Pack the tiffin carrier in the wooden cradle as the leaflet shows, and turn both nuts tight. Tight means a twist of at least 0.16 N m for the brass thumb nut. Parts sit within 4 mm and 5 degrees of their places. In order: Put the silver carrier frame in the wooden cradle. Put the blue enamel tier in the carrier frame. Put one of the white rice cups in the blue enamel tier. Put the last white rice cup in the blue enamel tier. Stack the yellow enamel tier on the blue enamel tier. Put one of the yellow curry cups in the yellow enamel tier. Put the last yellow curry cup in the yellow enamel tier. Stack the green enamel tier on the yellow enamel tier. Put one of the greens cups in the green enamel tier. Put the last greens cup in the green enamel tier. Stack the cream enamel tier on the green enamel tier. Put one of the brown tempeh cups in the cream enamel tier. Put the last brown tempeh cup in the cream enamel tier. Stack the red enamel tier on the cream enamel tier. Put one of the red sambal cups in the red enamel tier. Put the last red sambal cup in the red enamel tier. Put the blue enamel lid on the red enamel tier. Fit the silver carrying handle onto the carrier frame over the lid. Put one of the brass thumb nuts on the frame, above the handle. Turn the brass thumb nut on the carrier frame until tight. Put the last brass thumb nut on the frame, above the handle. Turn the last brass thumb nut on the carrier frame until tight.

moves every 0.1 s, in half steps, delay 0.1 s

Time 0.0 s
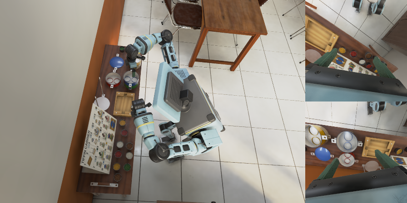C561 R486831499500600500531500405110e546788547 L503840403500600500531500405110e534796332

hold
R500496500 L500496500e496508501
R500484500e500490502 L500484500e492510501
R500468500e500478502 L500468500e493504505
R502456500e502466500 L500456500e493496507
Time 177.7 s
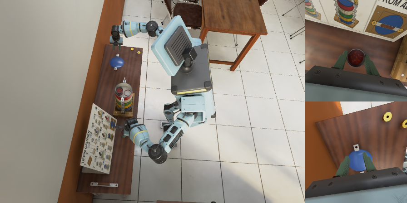C561 R451873588500600500600500497040e525798579 L478888394474596501504500600050e534808334

L501448506
L504434516
L511418528
L516410541e483464507
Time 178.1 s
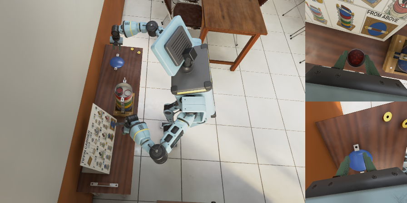C561 R451873588500600500600500497040e525798579 L479874398474596501504500600050e534803333

L519408549
L520414555
L519418563
L517420566
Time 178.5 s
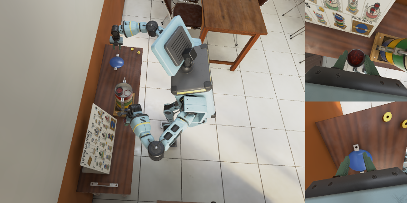C561 R451873588500600500600500497040e525798579 L484855409474596501504500600050e528796337

L514422570
L512428574e452458553
L509432577
L504434580
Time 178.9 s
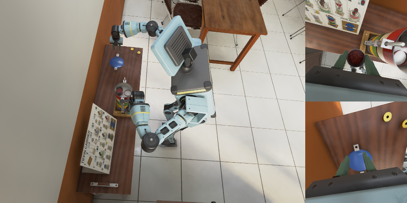C561 R451873588500600500600500497040e525798579 L486838425474596501504500600050e518788349

L503436583
L502436584
L502438584
L500440585e471458583
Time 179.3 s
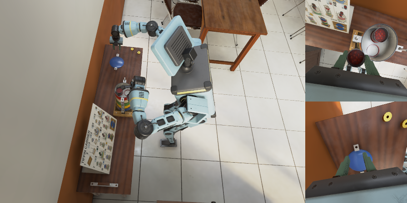C561 R451873588500600500600500497040e525798579 L487825443474597501504500600050e508780366

L494442586e478454584
L483472567e483480567
L467522535e487512535
L466554510
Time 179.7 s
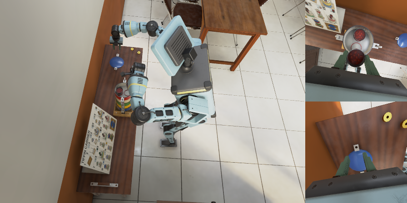C561 R451873588500600500600500497040e525798579 L484820458474597500504501600050e504776380

L481548499
L497532499
L502514499
hold
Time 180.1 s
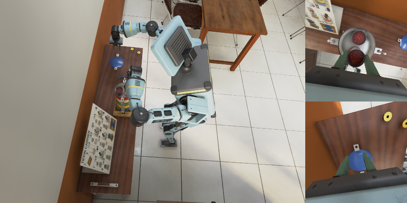C561 R451873588500600500600500497040e525798579 L482827458474597501504500600050e504780380

hold
hold
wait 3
L500518500
L500534500
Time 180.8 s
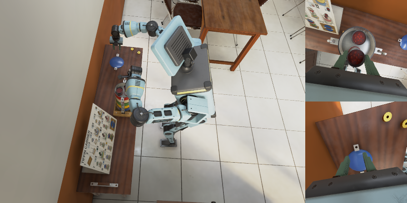C561 R451873588500600500600500497040e525798579 L481829458474597501504500600050e504781380

L503542501
L503538501
L500530500
L500524500
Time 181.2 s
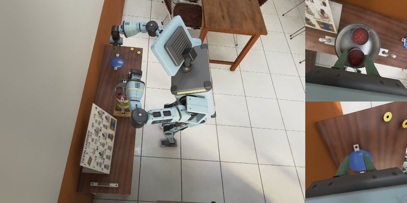C561 R451873588500600500600500497040e525798579 L482837458474597501504500600050e503785379

L500520500
L500518500
L500510500
hold
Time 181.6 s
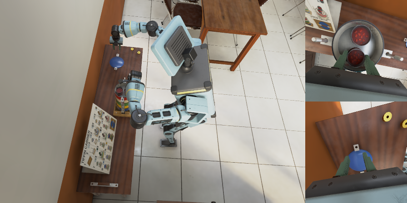C561 R451873588500600500600500497040e525798579 L482840458474596501504500600050e503787379

hold
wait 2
L500504500500500500510
L500504500500500500508
hold
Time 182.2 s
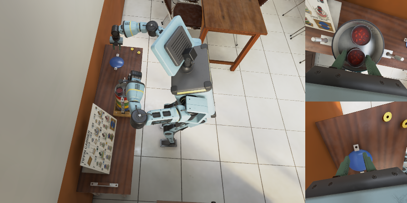C561 R451873588500600500600500497040e525798579 L482840458474596501504500600060e503787379

hold
R500510500 L500484500
R500528500 L500456500
R500546500 L501444490e507464492
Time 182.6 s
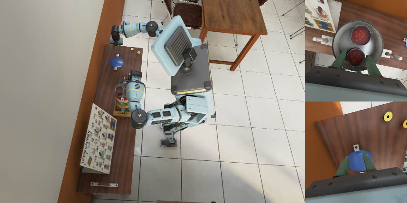C561 R451877588500600500600500497040e524800579 L482834457474596501504500600058e503785379

R500558500 L502452476
R499556498 L505472451
R499542498 L508492422
R499522498 L510506405
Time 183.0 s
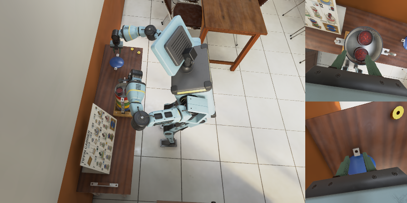C561 R451887588500600500600500497040e522807575 L483829447474596501504500600058e507782369

R500508500 L512512399
L512512399
L510512400e558510412
Re498494501 L510514400e564508418
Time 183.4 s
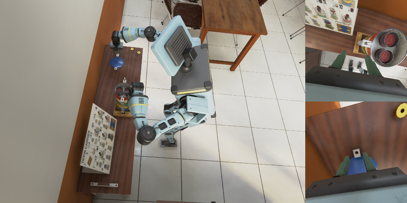C561 R451888588500600500600500497040e522807574 L485832425473596501504500600058e518785349

L511512402
R498496501498500501500 L511512402
R500500500 L510514400
L510512400
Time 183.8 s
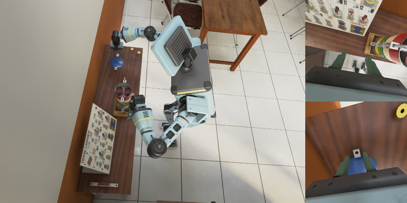C561 R451888588500600500600500497040e522807574 L487835403473596501504500600058e534789332

L511512402
R500500500 L510516405
L510522412
L507526432
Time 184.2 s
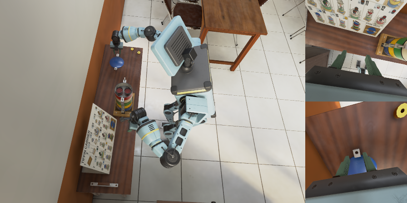C561 R451888588500600500600500497040e522807575 L489838383473596501504500600058e553792322

L505530460
L500524484
hold
L500502500
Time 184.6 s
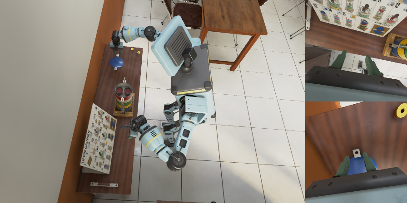C561 R451888588500600500600500497040e522807575 L489843377474596501504500600058e558794320

hold
hold
R501518502500502500500
R503536501500504500500
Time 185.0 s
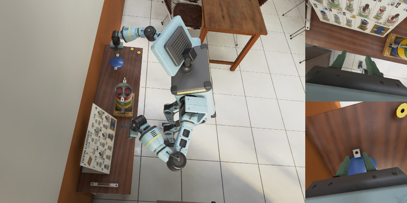C561 R451889588500600500600500497040e522808574 L490843377474596501504500600058e558794320

R503540501
R501530502500502500500
R501518502
R500506500
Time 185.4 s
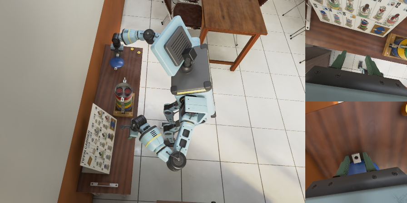C561 R451896588500600500600500495040e521813571 L490843377474596501504500600058e558794320

hold
hold
R500500500503500501460
hold
R500500500500500500500
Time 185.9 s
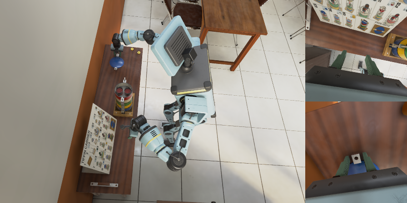C561 R451896588500600501600500495032e521812572 L489843377474596501504500600058e558794320

hold
hold
hold
R500492500
R502478499
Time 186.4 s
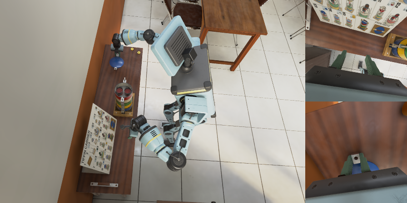C561 R451896588500600501600500495022e521812572 L490843377474596501504500600058e558794320

R500458500
R501442502
R502426496e514446529 L500500500
R506408490e516434532
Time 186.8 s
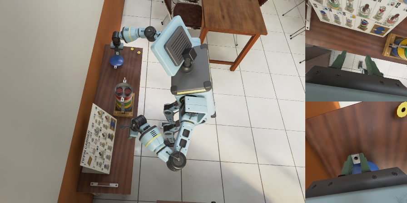C561 R451886588500600501600500495022e524803577 L489843377474596501504500600058e558793320

R510398478
R515398466
R517404453
R521412440e522446518
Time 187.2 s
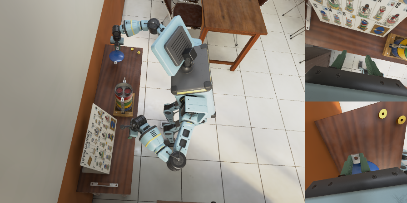C561 R453865583499600500600501495022e529790584 L489843377474596501504500600058e558793320

R526424428
R529432421
R529438417
R528440415
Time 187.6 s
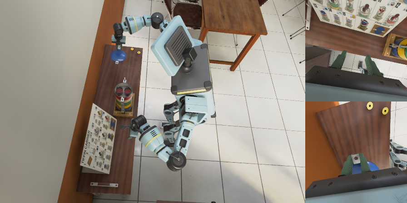C561 R459849566499600500600501495022e533781587 L489843377474596501504500600058e558793320

R526446412e496464489
R524450408
R521452403500498500500
R519456404
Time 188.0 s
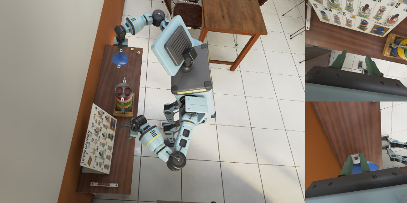C561 R465836544499600500600501495022e531774583 L489843377474596501504500600058e558793320

R518458402499500498500e476468461
R514462400e471468452
R514464400e471470450
R514464400500500500500
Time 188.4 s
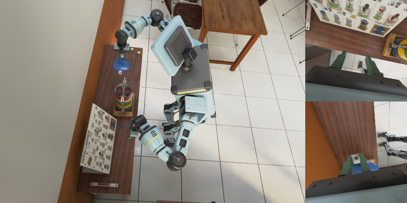C561 R468827522500600500600500495022e525768573 L489843377474596501504500600058e558794320

R514462400
R516466399
R514466400e477472435
R514464400
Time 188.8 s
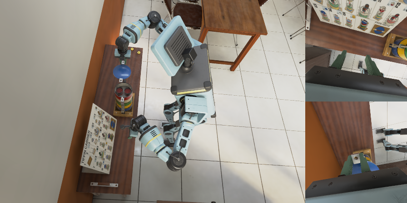C561 R471819500500600500600500495022e519762560 L489843377474596501504500600058e558793320

R514466403
R515474404
R511488422e487490441
R507508452e493494463
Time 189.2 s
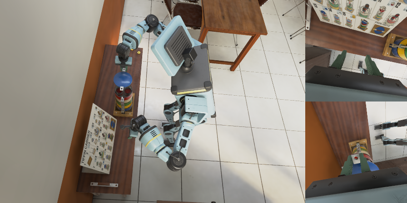C561 R474814480500600500600500495022e515759545 L489843377474596501504500600058e558794320

R502516478
R501510493
hold
hold
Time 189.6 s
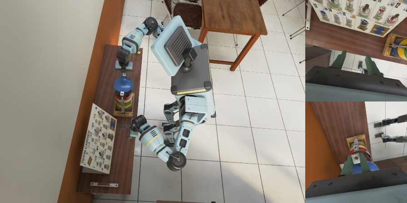C561 R474816477500600500600500495022e515759542 L489843377474596501504500600058e558793320

hold
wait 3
R501516502
R501534502498500501500
R501538502
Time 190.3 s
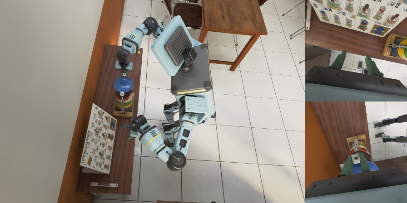C561 R475819477500600500600500495022e514761543 L489843377474596501504500600058e558793320

R501532502497502499500
R500528500
R500522500
R500520500
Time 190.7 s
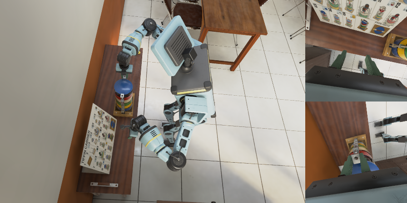C561 R475826477500600499600500494022e513764544 L489843377474596501504500600058e558793320

R500518500
hold
hold
hold
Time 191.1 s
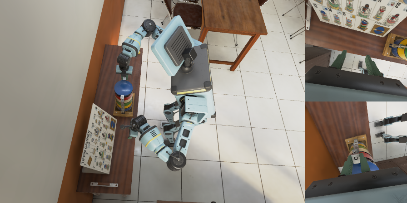C561 R475829477500600499600500494022e512765544 L489843377474596501504500600058e558793320

R500516500
R500532500e497508499
R500534500
R500524500
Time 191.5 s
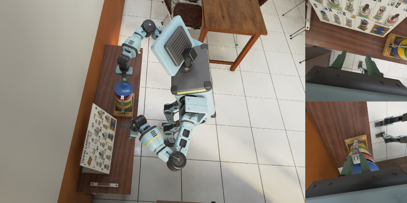C561 R475834477500600499600500494022e512767544 L489843377474596501504500600058e558794320

R500514500498500501500
hold
hold
hold
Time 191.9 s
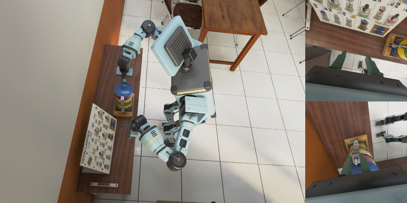C561 R475835477500600498600500494022e512768545 L490843377474596501504500600058e558794320

hold
R500504500502500499514
hold
hold
hold
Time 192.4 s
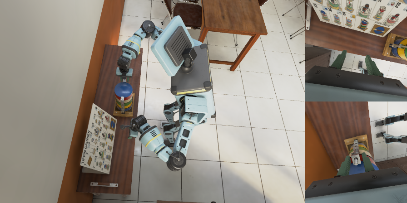C561 R474836477500600499600500494036e512768544 L489843377474596501504500600058e558794320

R500490500
R500472500
R503462510
R507466528
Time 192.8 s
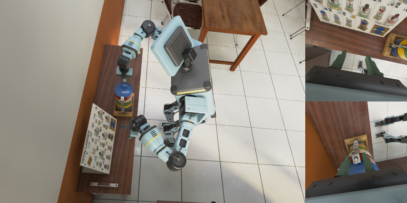C561 R475832477500600499600500494036e512766545 L489843377474596501504500600058e558794320

R513484555e520484548
R516508581
R519528595
R521536598
